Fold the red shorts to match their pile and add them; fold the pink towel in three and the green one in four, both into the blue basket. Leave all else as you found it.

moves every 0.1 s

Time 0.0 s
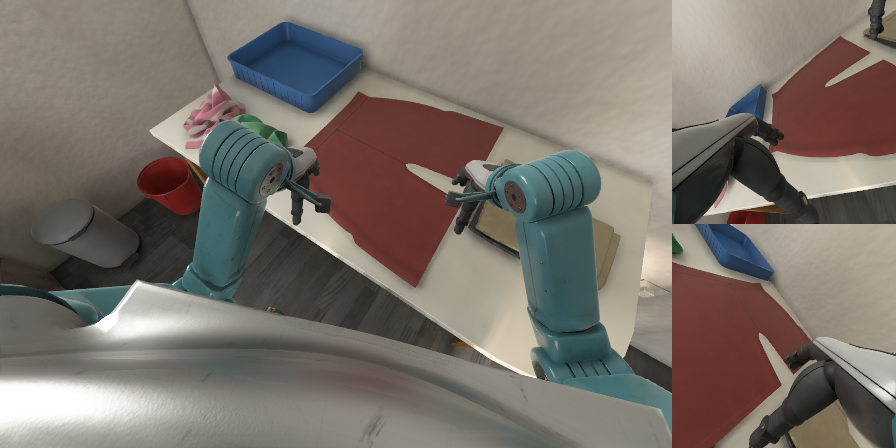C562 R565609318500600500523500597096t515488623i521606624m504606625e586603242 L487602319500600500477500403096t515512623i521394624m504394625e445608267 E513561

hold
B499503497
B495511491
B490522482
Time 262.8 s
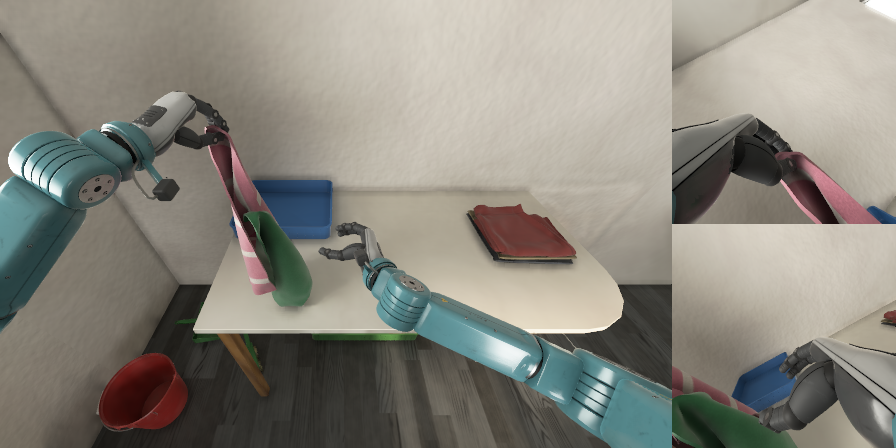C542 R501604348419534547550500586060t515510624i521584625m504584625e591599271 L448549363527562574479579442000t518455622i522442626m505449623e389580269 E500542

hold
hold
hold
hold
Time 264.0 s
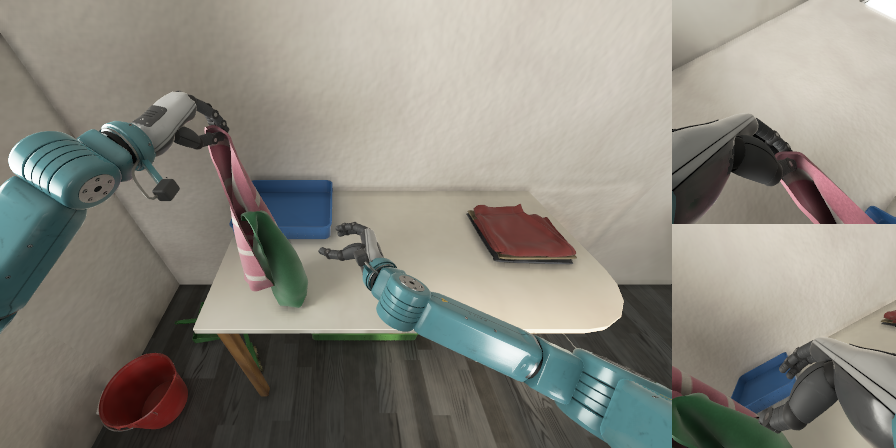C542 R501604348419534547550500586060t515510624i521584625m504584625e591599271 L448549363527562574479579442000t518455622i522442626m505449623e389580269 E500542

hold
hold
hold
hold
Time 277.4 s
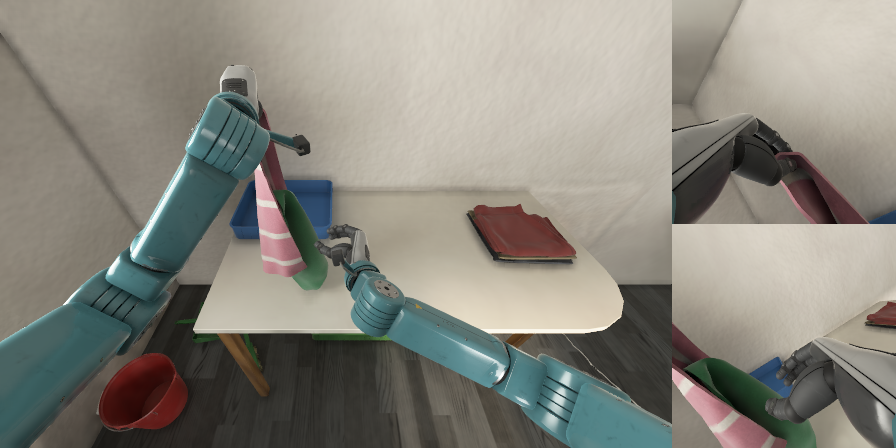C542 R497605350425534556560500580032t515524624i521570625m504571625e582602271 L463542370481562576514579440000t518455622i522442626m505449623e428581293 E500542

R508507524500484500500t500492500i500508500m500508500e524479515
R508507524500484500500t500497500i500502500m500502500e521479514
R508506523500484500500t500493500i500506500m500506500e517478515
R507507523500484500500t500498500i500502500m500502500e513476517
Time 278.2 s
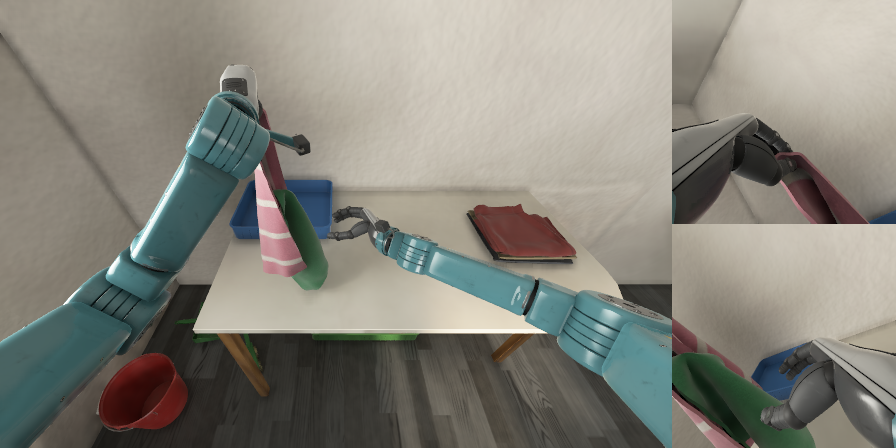C542 R502611368407534516517500599055t515512624i521582625m504582625e592582286 L463541370481562576514579440000t518455622i522442626m505449623e428581293 E500542

R506502515500491500500t500487500i500512500m500512500
Rt500491500
Ri500504500m500504500
hold
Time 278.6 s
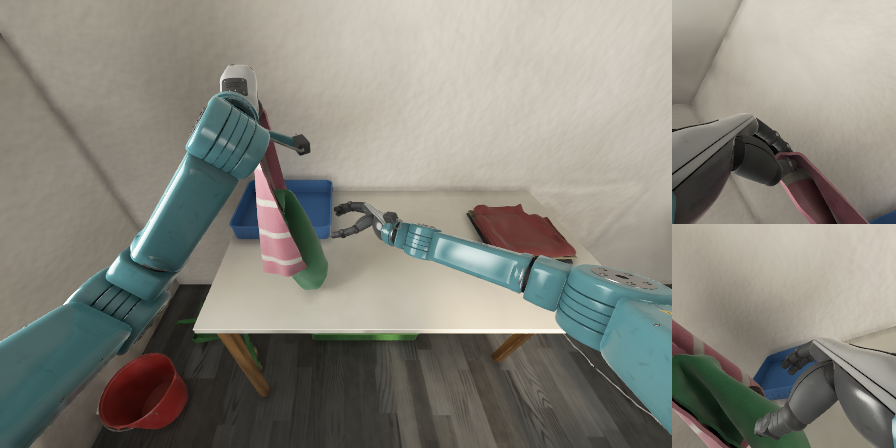C542 R504611372406534509509500600080t515499624i521594625m504594625e590577290 L463541370481562576514579440000t518455622i522442626m505449623e428581293 E500542

hold
hold
hold
hold
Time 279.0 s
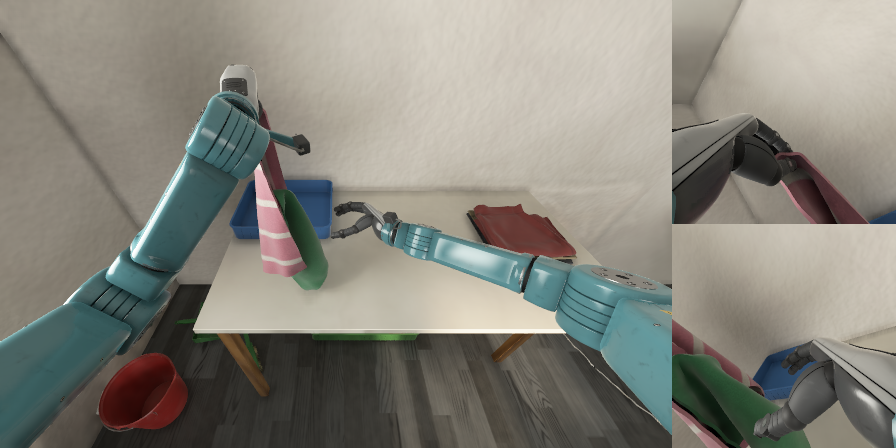C542 R504612372406534509509500600081t515499624i521594625m504594625e590577290 L463541370481562576514579440000t518455622i522442626m505449623e428581293 E500542

hold
hold
hold
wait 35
R485500501t500501500
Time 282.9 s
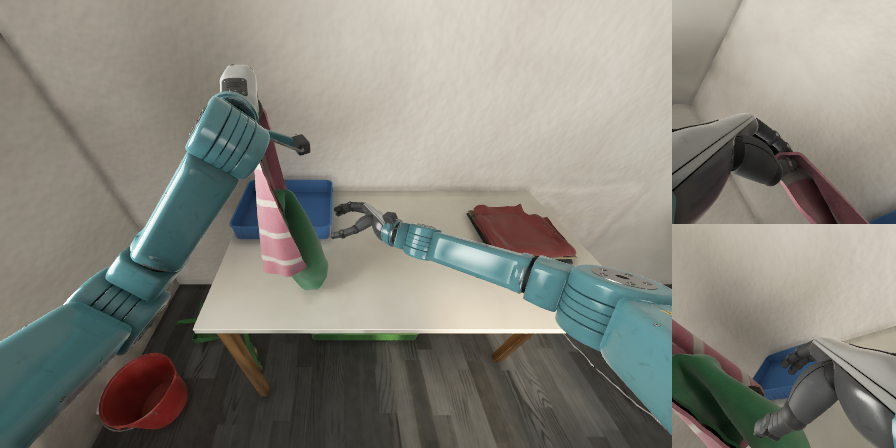C542 R504612372406534509509500600081t515499624i521594625m504594625e590577290 L463541370481562576514579440000t518455622i522442626m505449624e428581293 E500542

R470500501i500499500
R464501501
R468501501m500499500
R471501501
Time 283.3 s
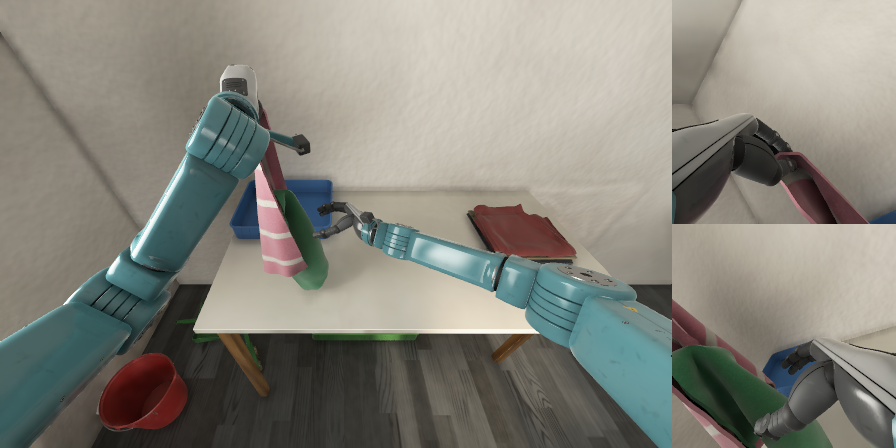C542 R491612372406534508509500600079t515500624i521594625m504594625e581579293 L463542370481562576514579440000t518455622i522442626m505449624e429581293 E500542

R473501500t500503500i500496500m500497500
R473503500t500504500m500499500
R475505500t500515501i499490501m500495500
R479505500t500504500i500496500m500495500
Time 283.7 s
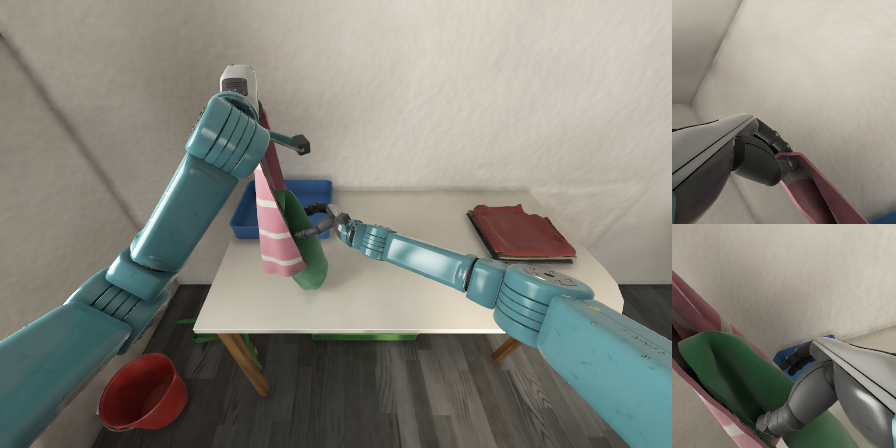C542 R480613373406534508509500600070t515505625i521588626m504591625e570581294 L463541370481562576514579440000t518455622i522442626m505449624e428581293 E500542

R485505500t500503500i500497500m500495500
R492503500t500504500i500497500
R497501500t501517498i500488499m500494499
R500500500t500501500i500498500m500499500
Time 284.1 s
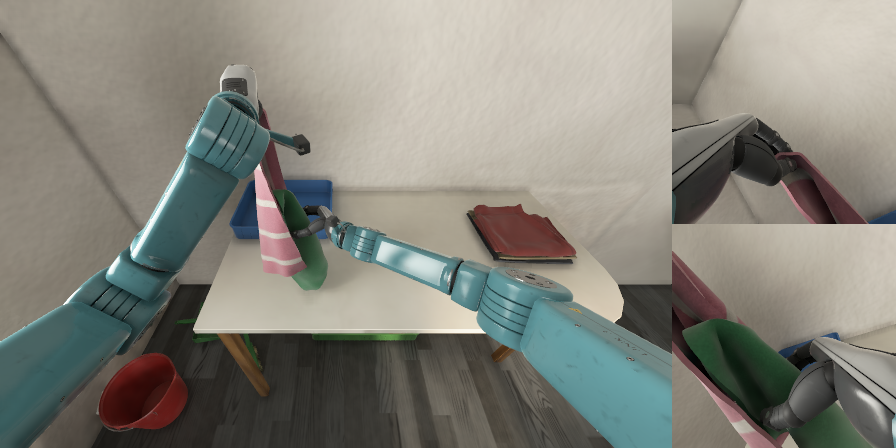C542 R475615373406534509509500600054t515514625i521581625m504585625e566582293 L463541370481562576514579440000t518455622i522442626m505449624e428581293 E500542

Rt500498500i500499500m500498501
Rt499497500i500501500m500496500
R500500500i500498500m500495500
Rt500500499i500499500m500499500
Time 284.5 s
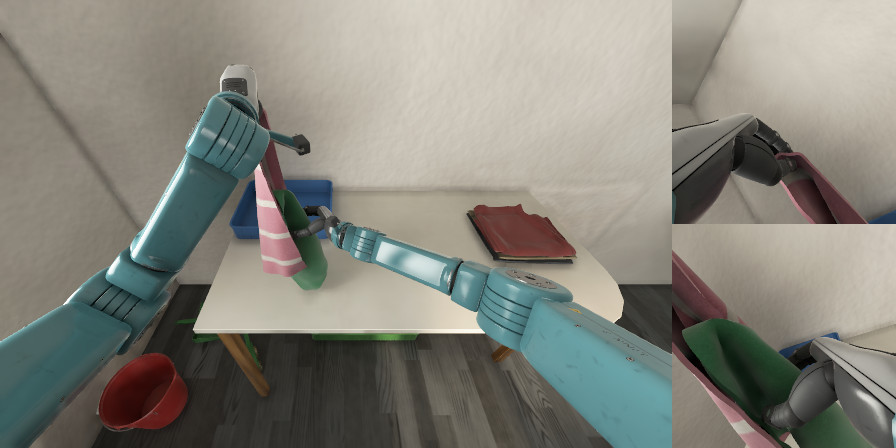C542 R475615373406534509509500600051t515515624i521579625m504581625e566582293 L463541370481562576514579440000t518455622i522442626m505449624e428581293 E500542

Rt500507500i500495500m500499500
Rt500502500i500498500m500498500
Rt500504500i500495500m500495500
Rt500503500i500495500m500495500
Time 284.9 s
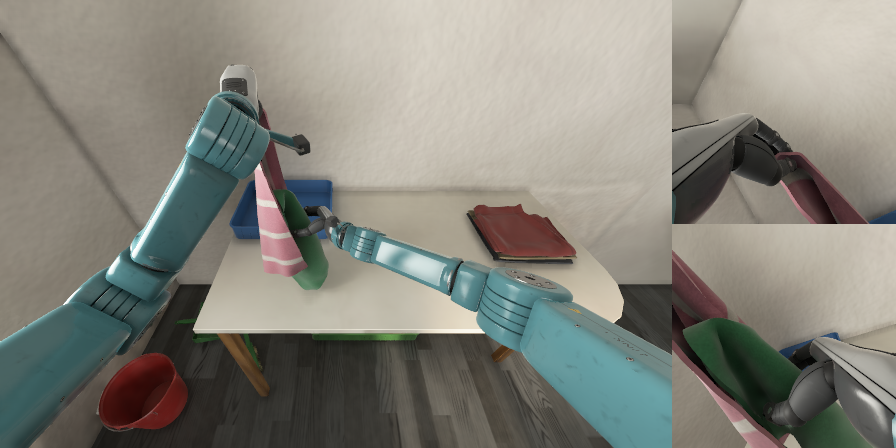C542 R475615372406534509509500600044t515518624i521576625m504578625e566582293 L463541370481562576514579440000t518455622i522442626m505449624e428581293 E500542

Rm500495500
Rt500503500m500495500
Rt500508499i500494499
Rt501521495i500486496m500494498
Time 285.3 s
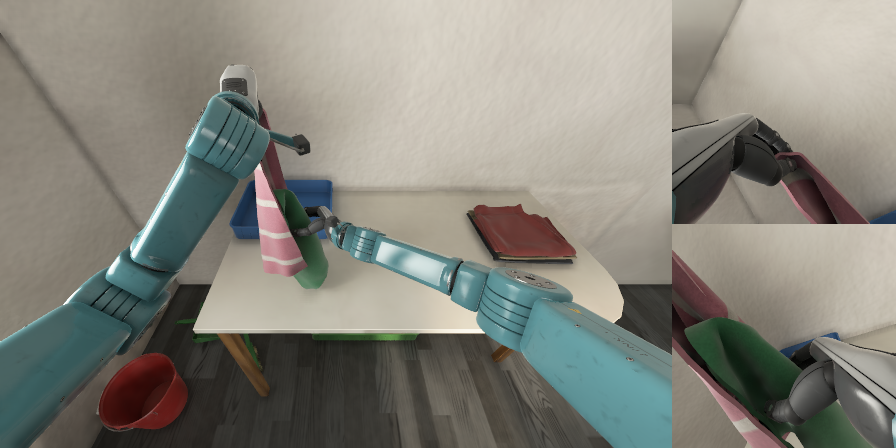C542 R475615372406534509509500600034t515523624i521570625m504572625e566582293 L463541370481562576514579440000t518455622i522442626m505449624e428581293 E500542

Rt500502500i500498500m500496500
Rt500499501i500500501m500496500
Rt499496502i500502502m500497501
Rt500498501i500501500m500499500
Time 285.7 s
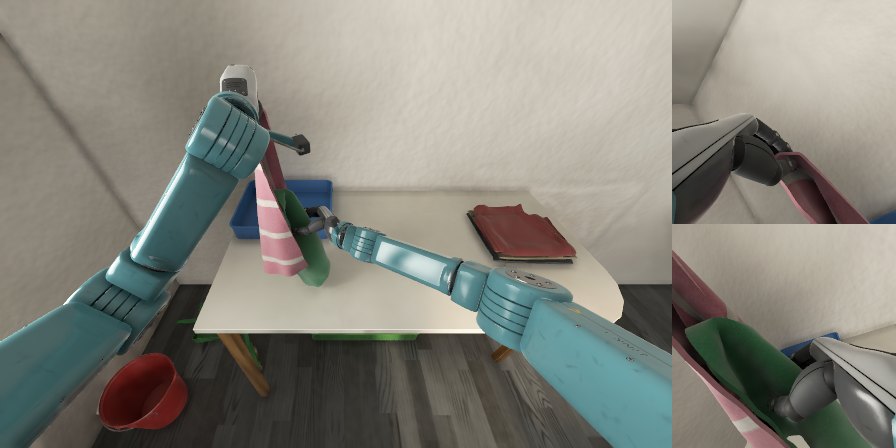C542 R475615372406534509509500600023t515529624i521565625m504567625e566582293 L463541370481562576514579440000t518455622i522442626m505449624e428581293 E500542

Rt501513497i500491498m500496499
Rt503526491i499483494m500491497
Rt504532486i499479492m500489496
Rt503526487i499482492m500489496
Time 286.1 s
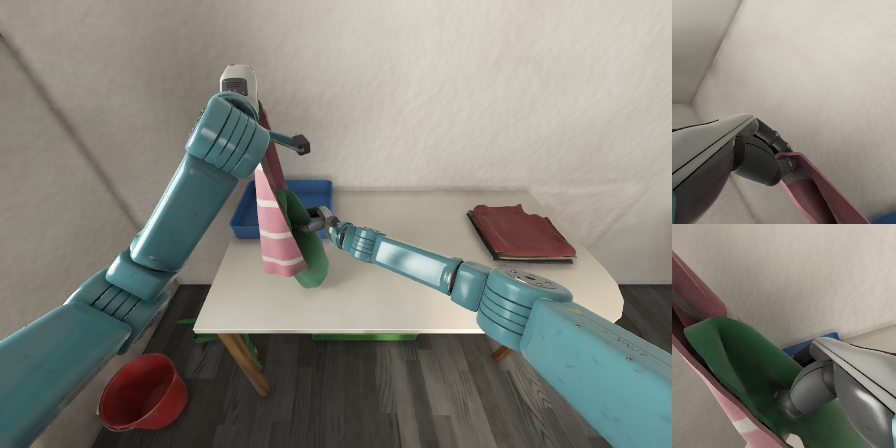C542 R475615373406534509509500600003t516541621i521557623m504559623e566582293 L463541370481562576514579440000t518455622i522442626m505449624e428581293 E500542

Rt503525487
Rt504526487i500481492m501493498
Rt504526486i501479491m501492497
Rt504527486m501491497
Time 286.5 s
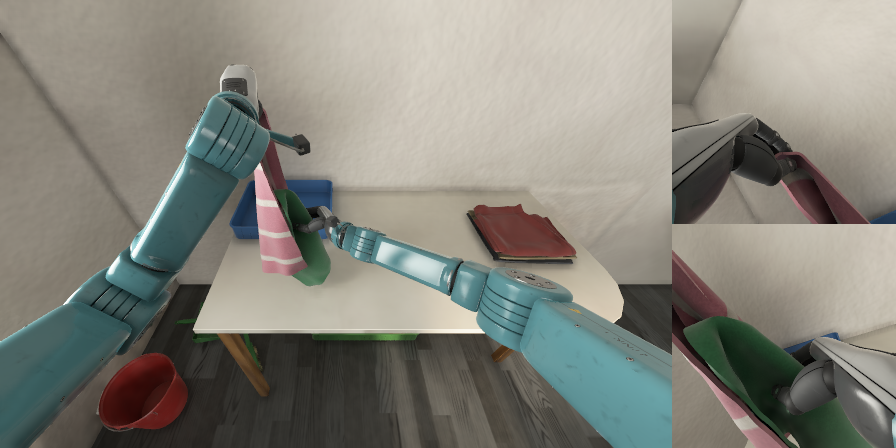C542 R475615373406534509509500600000t517543621i523557624m504557623e566582293 L463541370481562576514579440000t518455622i522442626m505449624e428581293 E500542

Rt503528485i496478491m500491497
Ri500477490
Rt505529484m501491496
Rt504530484i497477489m501491496
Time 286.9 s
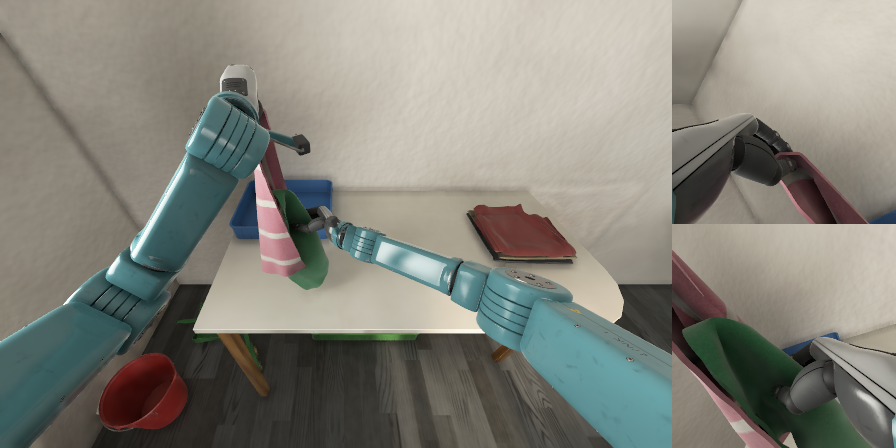C542 R475615373406534509509500600000t516542622i522556624m504555623e566582293 L463541370481562576514579440000t518455622i522442626m505449624e428581293 E500542

Ri497476489
Rt504531483
Rm500490495
Rt504532482i497475488
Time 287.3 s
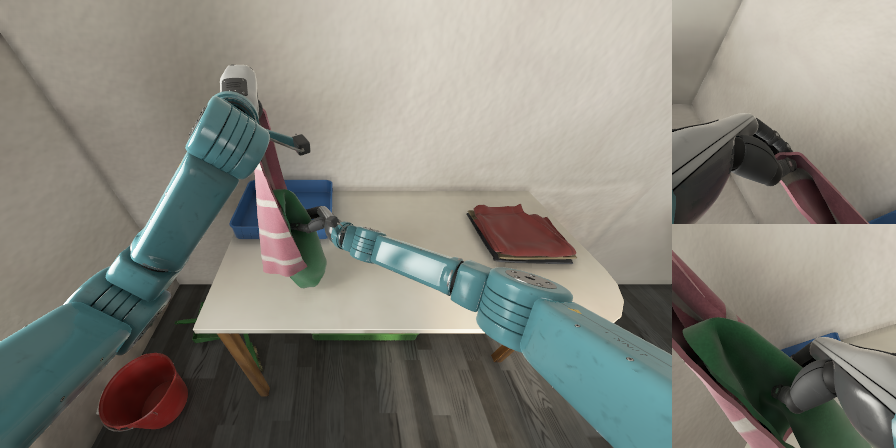C542 R475615373406534509509500600000t516542622i522556625m504555624e566582293 L463541370481562576514579440000t518455622i522442626m505449624e428581293 E500542

Rm500490495
hold
Rt504533482m501490495
Ri497475487
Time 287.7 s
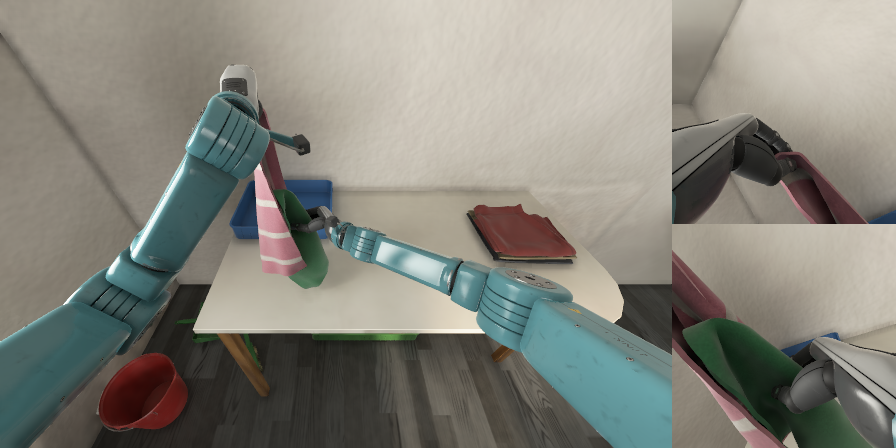C542 R475615373406534509509500600000t516541623i522556625m504554624e566582293 L463541370481562576514579440000t518455622i522442626m505449624e428581293 E500542

Rm501490495
hold
hold
Rt504534481i497474487
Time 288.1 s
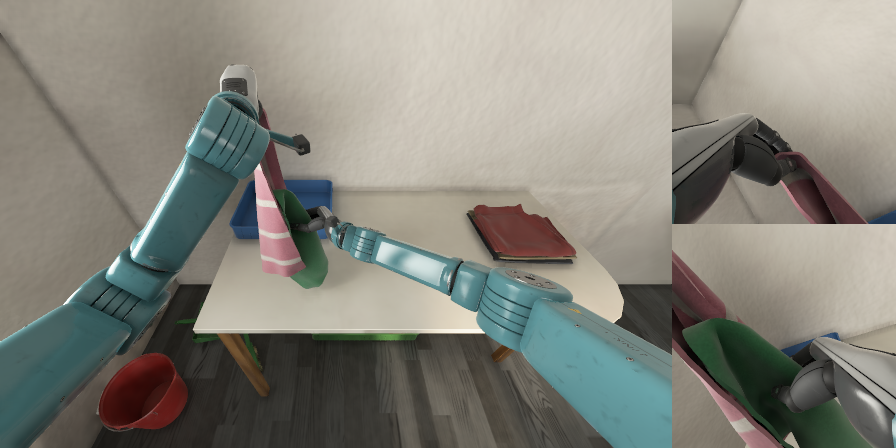C542 R475615372406534509509500600000t516542623i522556625m503554624e566582293 L463541370481562576514579440000t518455622i522442626m505449624e428581293 E500542

Rm501490495
hold
Rm502489495
hold
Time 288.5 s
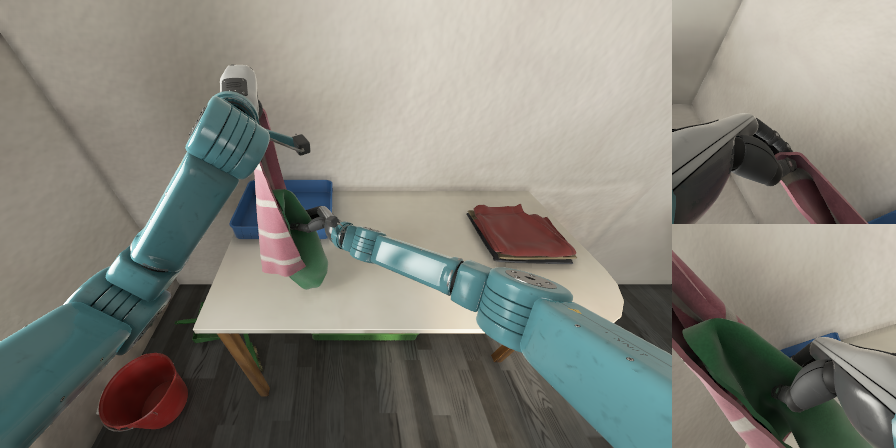C542 R475615373406534509509500600000t516542623i521556626m504553624e566582293 L463541370481562576514579440000t518455622i522442626m505449624e428581293 E500542

hold
Rm500489494
hold
hold
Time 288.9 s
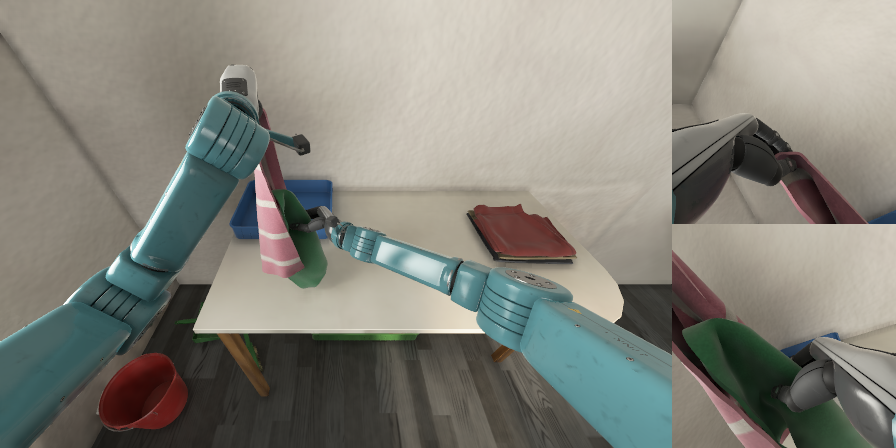C542 R475615373406534509509500600000t516542623i522556626m504553624e566582293 L463541370481562576514579440000t518455622i522442626m505449624e428581293 E500542

hold
hold
hold
hold
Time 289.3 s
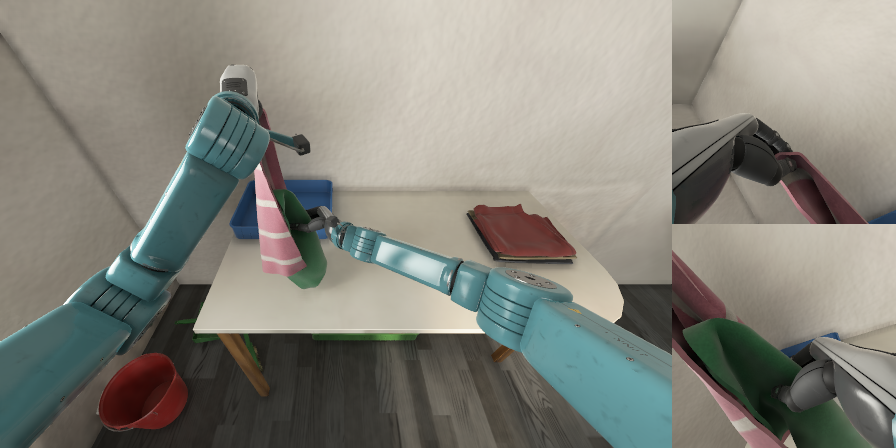C542 R475615373406534509509500600000t516542623i522556626m504553624e566582293 L463541370481562576514579440000t518455622i522442626m505449624e428581293 E500542

hold
hold
hold
hold
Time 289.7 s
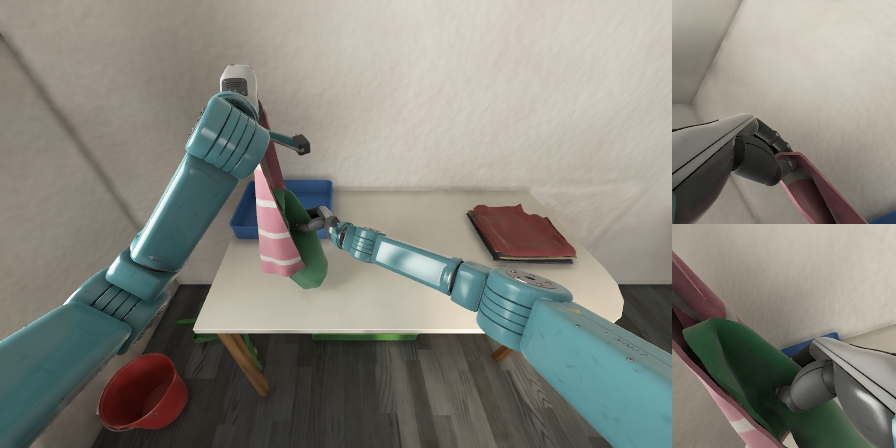C542 R475615373406534509509500600000t516542623i522556626m504553624e566582293 L463541370481562576514579440000t518455622i522442626m505449624e428581293 E500542

hold
hold
hold
hold
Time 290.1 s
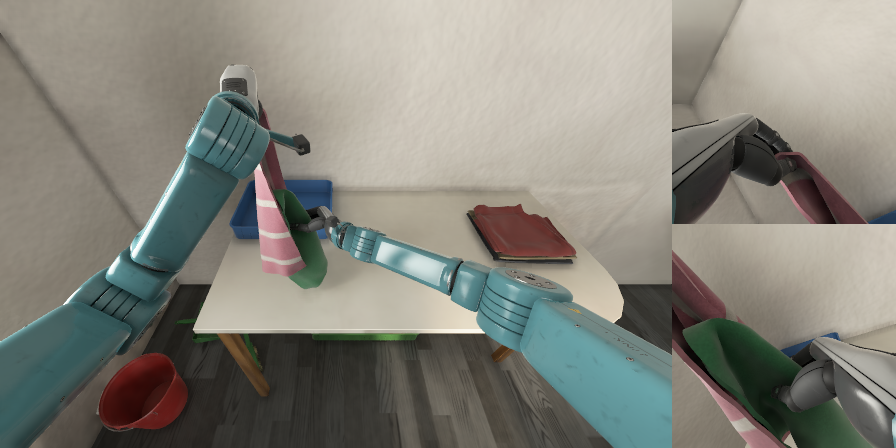C542 R475615373406534509509500600000t516542623i522556626m504553624e566582293 L463541370481562576514579440000t518455622i522442626m505449624e428581293 E500542

hold
hold
hold
hold
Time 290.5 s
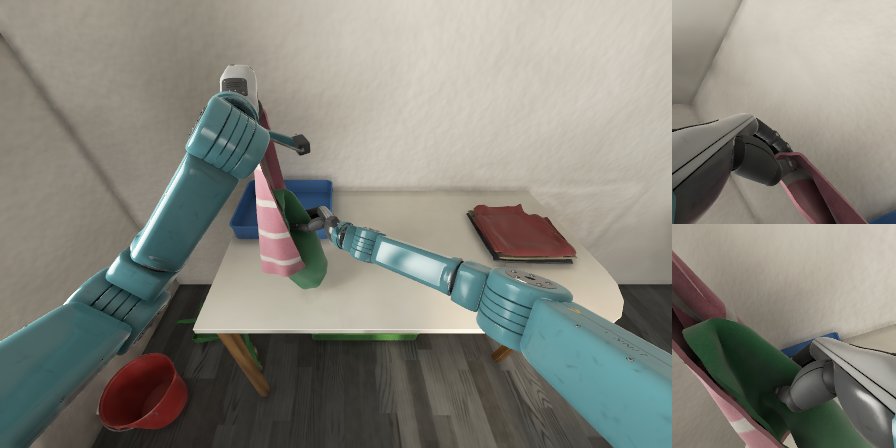C542 R475615373406534509509500600000t516542623i522556626m504553624e566582293 L463541370481562576514579440000t518455622i522442626m505449624e428581293 E500542

hold
hold
hold
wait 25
R512495499500502498500 L498503499500503500500
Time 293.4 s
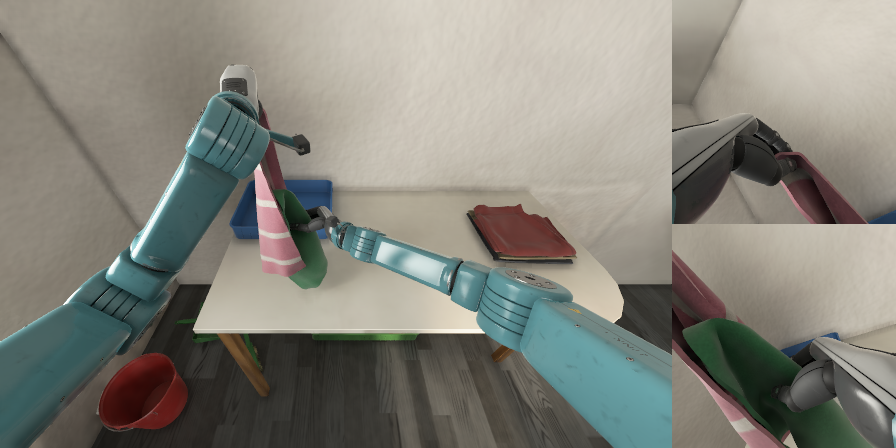C542 R476614372406534509509500600000t516542623i522556626m504553624e566582293 L463542370482562576514579440000t518455622i522442626m505449624e428581293 E500542

R525490498499504496500 L497507498499506500500
R531486497499504495500 L496509498499508500500
R530485497499504495500e534482503 L496509498499508500500
R530484497499504495500 L495509499499508500500
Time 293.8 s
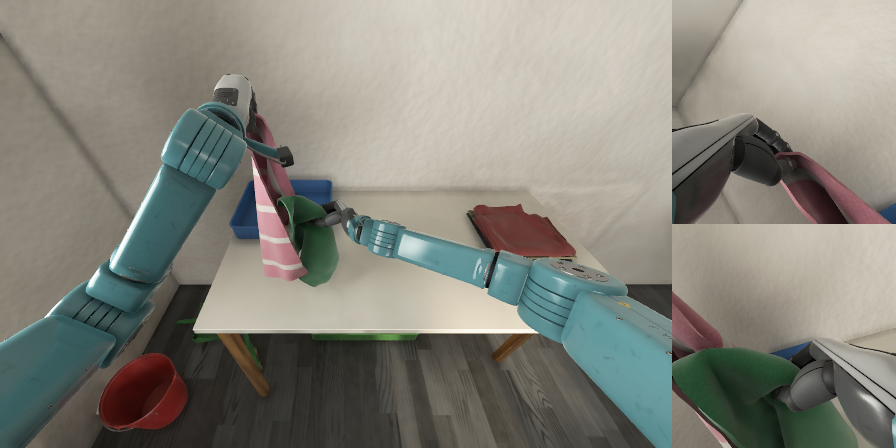C542 R488609372410541515516500599000t516542623i522556626m504553624e579577294 L462545369490563577507578437000t518455622i522442626m505449624e423584290 E500542

R530483498499504495500 L496509499498509500500
R530482497499503495500 L497508498498509500500
R531480497499503495500 L496508498499508499500
R532477497499504495500 L495509499499508499500e481502489
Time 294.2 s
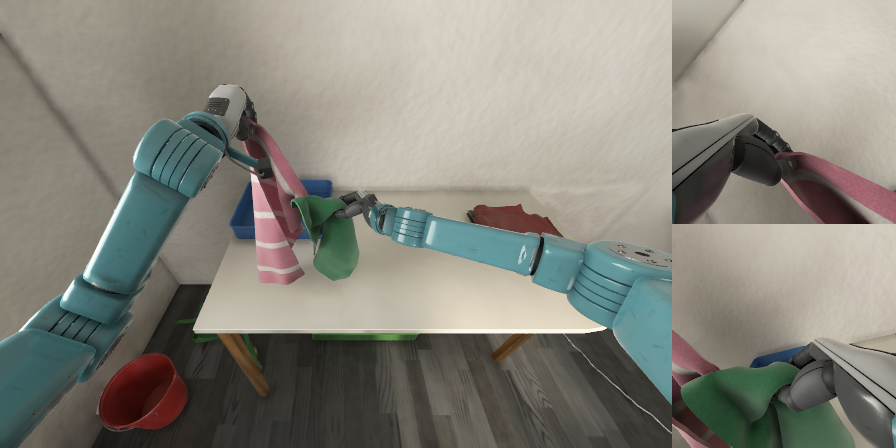C542 R502601370414547519522500598000t516542623i522556626m504553624e592569293 L461549369500565576500576435000t518455622i522442626m505449624e416586286 E500542

R532473497499504495500i497473486 L495510499499509500500
R532469496498504495500e527464495 L495511498499509500500
R533466495498504494500e526461494 L495512498499509500500
R533466496498505494500e523463492 L496510498499509500500
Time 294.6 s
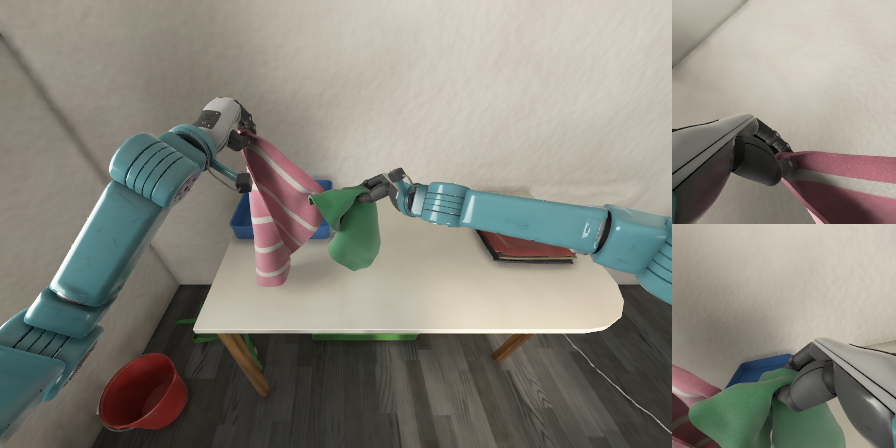C542 R516588369420554524528500596000t516542623i522555626m504553624e603555291 L459554368510566575491575435000t518455622i522442626m505448624e408586281 E500542

R531469496498505494500 L496509499498509500500
R528475497498504494500 L496507499498509500500
R525484498498504494500 L497505499499508500500
R521492500 L498502500500505500500
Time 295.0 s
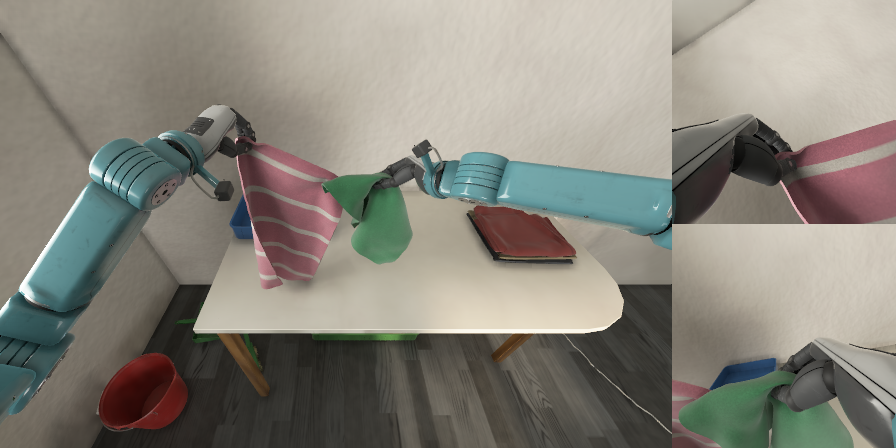C542 R527579368426561527535500594000t516542623i522555626m504553624e611544287 L458556368519567572483574435000t518455622i522442626m505448624e402585277 E500542

R518497500
R517500500
R515499500
R512499500
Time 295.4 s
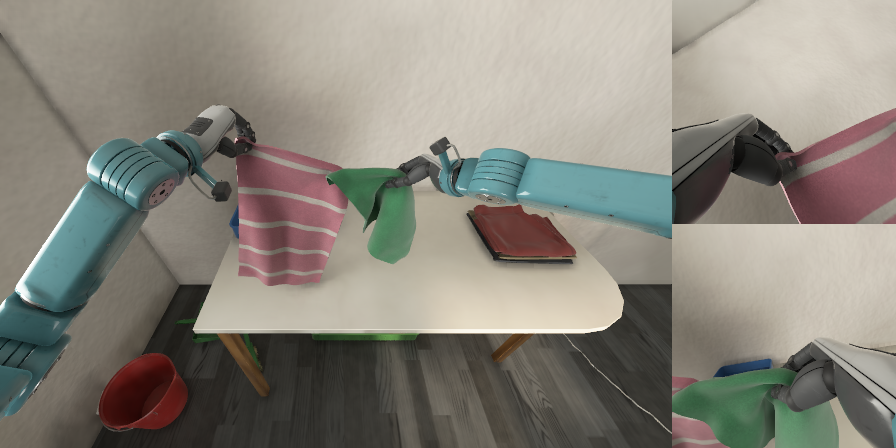C542 R534579368426561527535500594000t516542623i522555626m504553624e614543283 L458556368519567572483574435000t518455622i522442626m505448624e401585277 E500542

R510500500e504496496
hold
hold
R502501500
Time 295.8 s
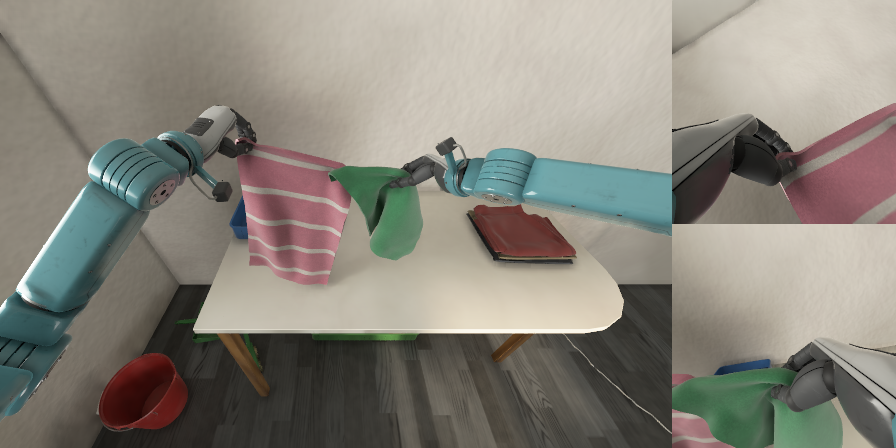C542 R536579368426561527534500594000t516542623i522555626m504553624e616542282 L458557368519567572482574435000t518455622i522442626m505448624e401585277 E500542

hold
hold
hold
hold
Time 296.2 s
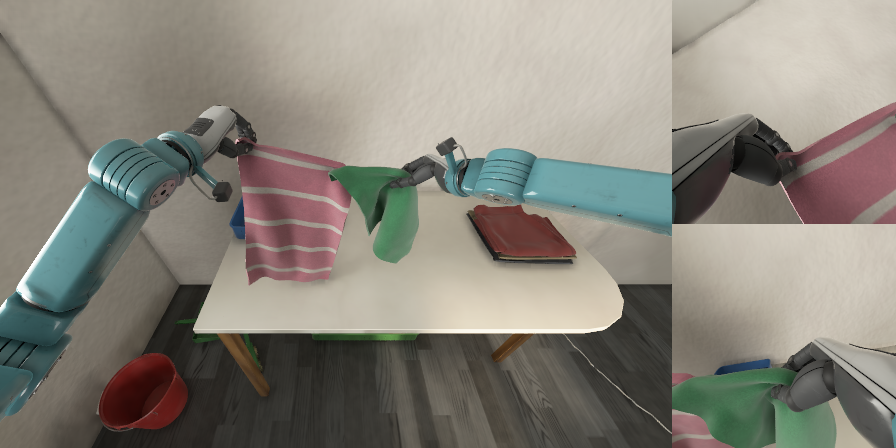C542 R536579368426561527534500594000t516542623i522555626m504553624e616542282 L458557368519567572482574435000t518455622i522442626m505448624e401585277 E500542

hold
hold
hold
hold
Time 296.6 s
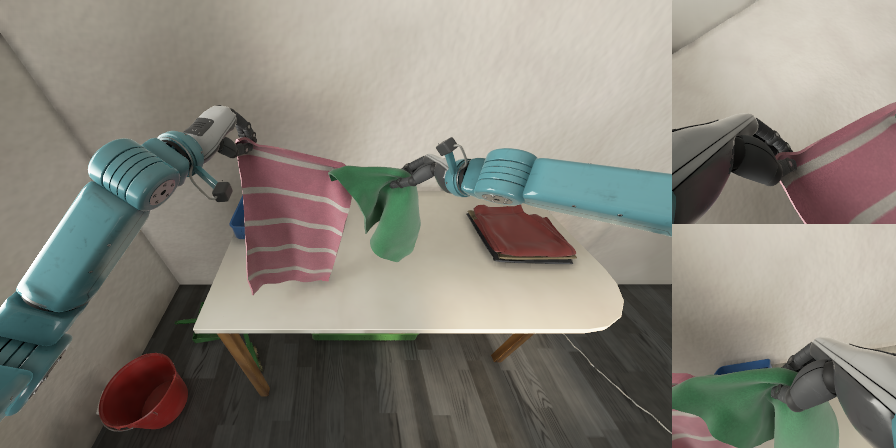C542 R536579368426562527534500594000t516542623i522555626m504553624e616542282 L458557368519567572482574435000t518455622i522442626m505448624e401585277 E500542

hold
hold
hold
hold
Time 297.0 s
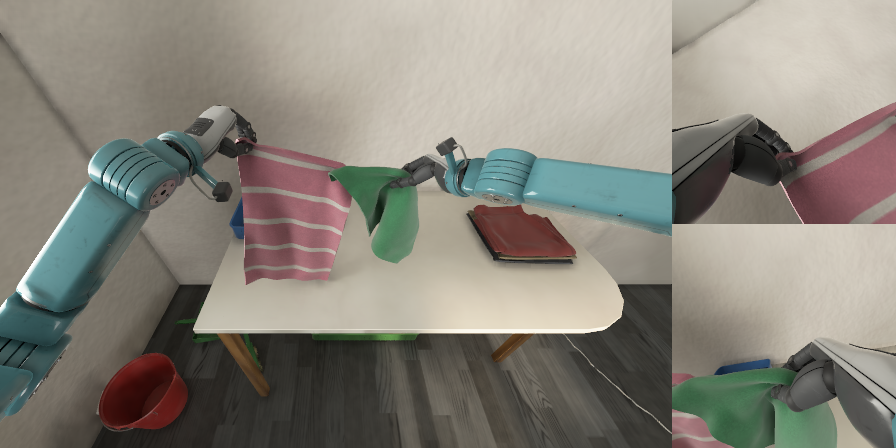C542 R536579368426562527534500594000t516542623i522555626m504553624e616542282 L458557368519567572482574435000t518455622i522442626m505448624e401585277 E500542

hold
hold
hold
hold
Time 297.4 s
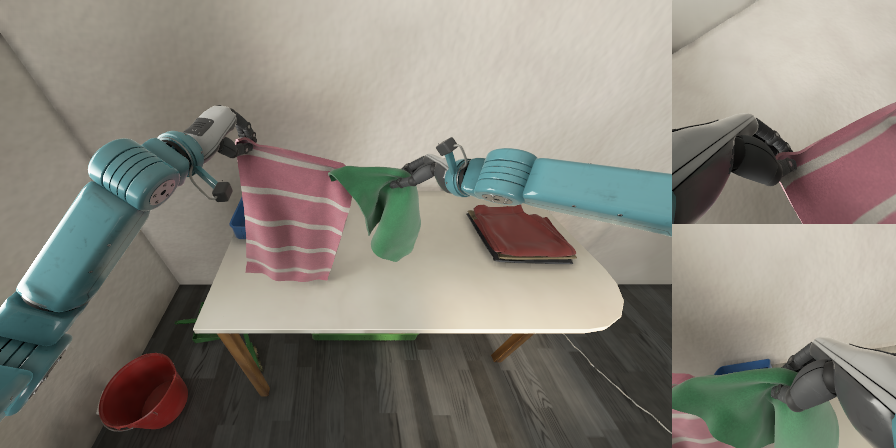C542 R536579368426562527534500594000t516542623i522555626m504553624e616542282 L458557368519567572482574435000t518455622i522442626m505448624e401585277 E500542

hold
hold
hold
hold
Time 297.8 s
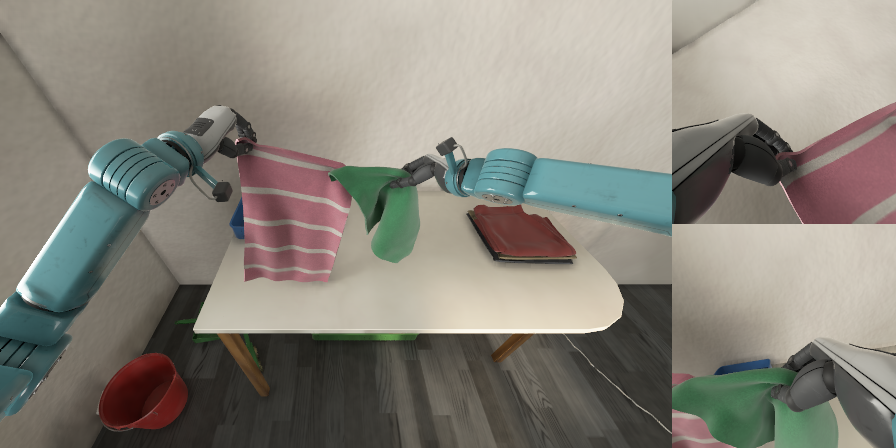C542 R536579368426562527534500594000t516542623i522555626m504553624e616542282 L458557368519567572482574435000t518455622i523442626m505448624e401585277 E500542

hold
hold
hold
hold
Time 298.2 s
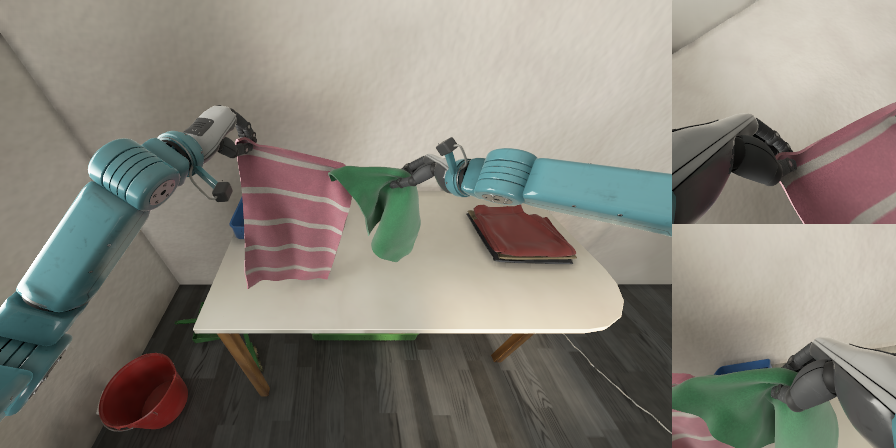C542 R536579368426562527534500594000t516542623i522555626m504553624e616542282 L458557368519567572482574435000t518455622i523442626m505448624e401585277 E500542

hold
hold
hold
hold
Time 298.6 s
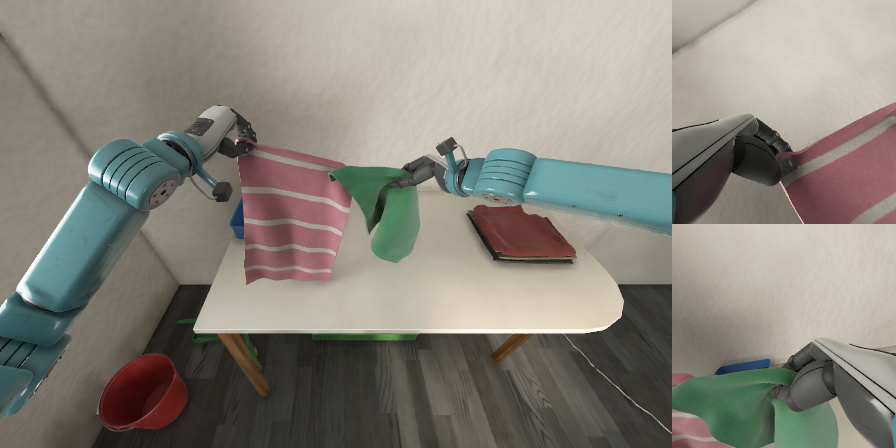C542 R536579368426562527534500594000t516542623i522555626m504553624e616542282 L458557368519567572482574435000t518455622i523442626m505448624e401585277 E500542

hold
hold
hold
hold
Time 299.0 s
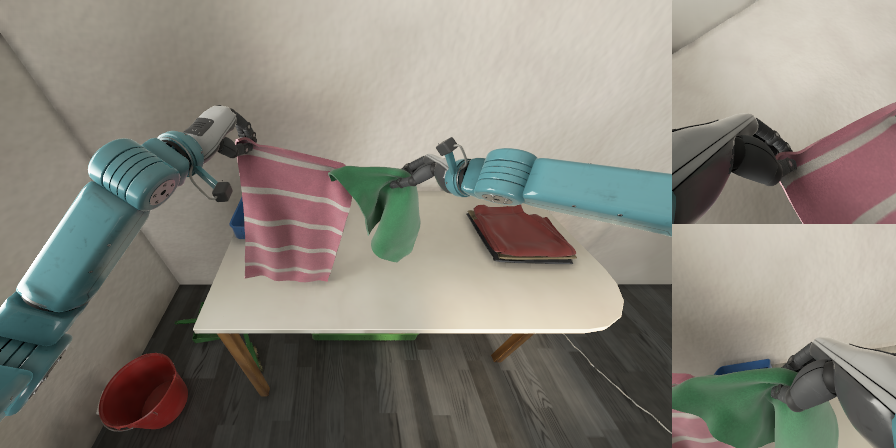C542 R536579368426562527534500594000t516542623i522555626m504553624e616542282 L458557368519567572482574435000t518455622i523442626m505448624e401585277 E500542

hold
hold
hold
hold
